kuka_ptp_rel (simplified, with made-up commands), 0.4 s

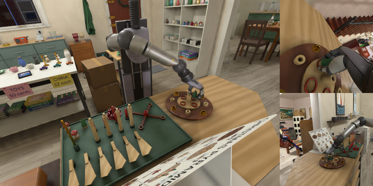R joints 106 -4 56 81 -95 -28 42, 491 209 47, 2 0 -100, 60 80 1, 18, tips 12 22 105, 18 53 105, 3 53 105, -10 46 102. Torso joints 746. Base. Camera 1015 -211 485, -82 17 -54, 25 97 -7

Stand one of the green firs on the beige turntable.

GRIP(23.3)
SET_thumb({thumb_x -0.7, thumb_y -9.8, thumb_z 1.8})
SET_index({index_x 0.6, index_y 8.2, index_z 1.7})
SET_middle({middle_x -0.3, middle_y 5.6, middle_z 1.2})
SET_ring({ring_x 0.0, ring_y 2.9, ring_z 0.0})
